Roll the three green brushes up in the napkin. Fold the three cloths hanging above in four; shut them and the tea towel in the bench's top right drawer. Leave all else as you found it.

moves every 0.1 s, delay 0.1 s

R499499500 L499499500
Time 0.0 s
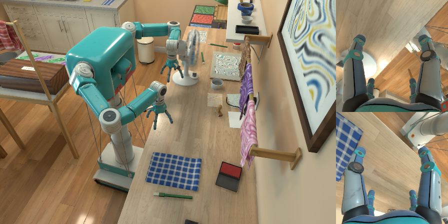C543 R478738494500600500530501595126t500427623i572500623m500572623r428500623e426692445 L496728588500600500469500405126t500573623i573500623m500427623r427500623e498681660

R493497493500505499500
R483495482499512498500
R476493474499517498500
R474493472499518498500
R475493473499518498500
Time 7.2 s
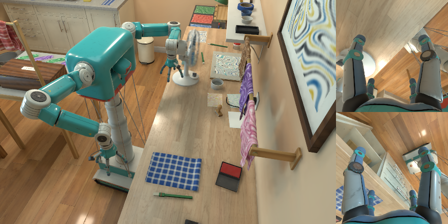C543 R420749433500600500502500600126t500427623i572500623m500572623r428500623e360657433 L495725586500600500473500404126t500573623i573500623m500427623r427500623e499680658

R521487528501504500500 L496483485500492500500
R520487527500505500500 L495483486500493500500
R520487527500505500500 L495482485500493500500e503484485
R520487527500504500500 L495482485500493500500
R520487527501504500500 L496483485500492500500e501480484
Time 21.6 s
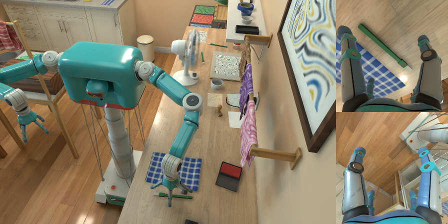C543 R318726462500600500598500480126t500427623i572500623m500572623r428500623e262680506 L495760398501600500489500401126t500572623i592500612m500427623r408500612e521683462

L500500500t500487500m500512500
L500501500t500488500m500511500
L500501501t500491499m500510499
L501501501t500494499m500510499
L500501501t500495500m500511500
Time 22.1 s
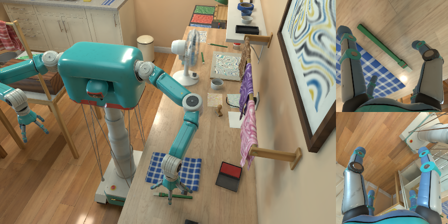C543 R318726462500600500598500480126t500427623i572500623m500572623r428500623e262680506 L495761397501600500489500401103t500558623i592500612m500442623r408500612e520683461

L500501501t500495500m500512500
L500501501t500494500m500512500
L500501501t500493500m500512500
Lt500492500m500512500
L500500501t500492500m500512500
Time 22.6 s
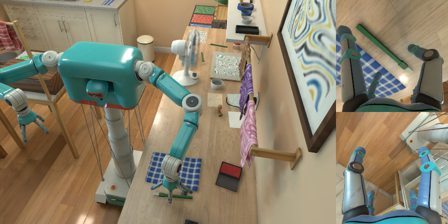C543 R318726462500600500598500480126t500427623i572500623m500572623r428500623e262680506 L495762398501600500489500401076t500549623i592500612m500459623r408500612e520684461

L500501500t500492500m500512500
L500501500t500489500m500512500
L500501501t500488500m500512500
Lt500488500m500506500
L500501501t500488500m500505500
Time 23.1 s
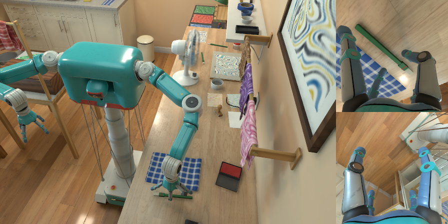C543 R318726462500600500598500480126t500427623i572500623m500572623r428500623e262680506 L495763397501600500489500401044t500533623i592500612m500476623r408500612e520684461

Lt500495500m500503499
L500501501t500494497i503500497m500513495r497500497
Lt500497500i504500496m500501500r496500496
L501501501t500494499i504500497m500506498r496500497
L501501501t500488495i501500499m500515492r499500499
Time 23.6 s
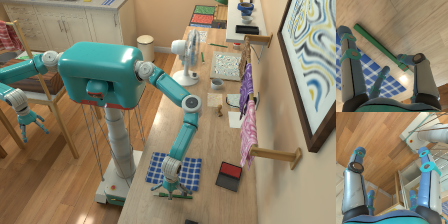C543 R318726462500600500598500480126t500427623i572500623m500572623r428500623e262680506 L495764398501600500489500401025t500522622i592500612m500484622r408500612e520685461

L500501501t500501500i504500497m500498500r496500497
Lt500503502m500491503
L500501501
hold
L500501500
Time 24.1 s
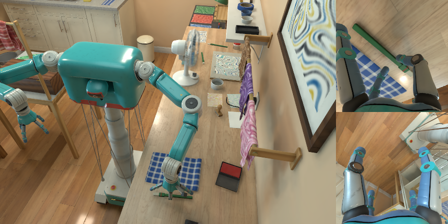C543 R318726462500600500598500480126t500427623i572500623m500572623r428500623e262680506 L495765398501600500489500401026t500521623i596500609m500481622r404500609e520686461

L500501500m500499501
L500501501
L501500501
L501500501
L500501501
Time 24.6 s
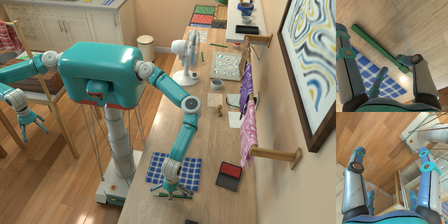C543 R318726462500600500598500480126t500427623i572500623m500572623r428500623e262680506 L495766398501600500489500401028t500521623i596500609m500479623r404500609e519686461

L500501501
L500501500
L500501500
L500501501
hold
